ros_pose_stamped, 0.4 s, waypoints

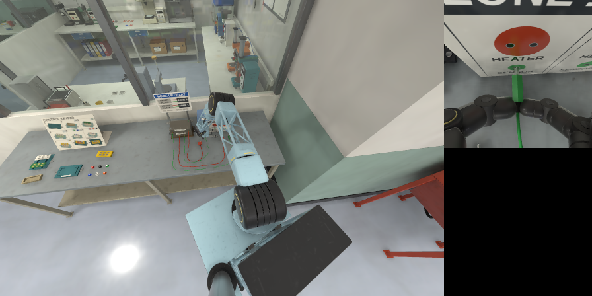R 910 -157 855, 45 -30 -84, -48 -88 5, 1, tips 0 -14 156, 30 109 169, 0 11 158, -30 111 168. Camera 1 168 1970, 50 -28 -82, -49 -87 0
pose: {position: {x: 0.9098, y: -0.1571, z: 0.8554}, orientation: {x: 0.931, y: -0.231, z: 0.266, w: 0.094}}
gripper: {position: 0.0014}
thumb: {thumb_x: 0.0000, thumb_y: -0.0137, thumb_z: 0.1557}
index: {index_x: 0.0303, index_y: 0.1093, index_z: 0.1695}
middle: {middle_x: 0.0000, middle_y: 0.0110, middle_z: 0.1580}
ring: {ring_x: -0.0303, ring_y: 0.1105, ring_z: 0.1678}

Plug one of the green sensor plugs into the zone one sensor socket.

pose: {position: {x: 0.9255, y: -0.1661, z: 0.8580}, orientation: {x: 0.930, y: -0.235, z: 0.267, w: 0.096}}
gripper: {position: 0.0000}
thumb: {thumb_x: 0.0000, thumb_y: 0.0019, thumb_z: 0.1471}
index: {index_x: 0.0303, index_y: 0.1083, index_z: 0.1705}
middle: {middle_x: 0.0000, middle_y: -0.0158, middle_z: 0.1413}
ring: {ring_x: -0.0303, ring_y: 0.0978, ring_z: 0.1746}
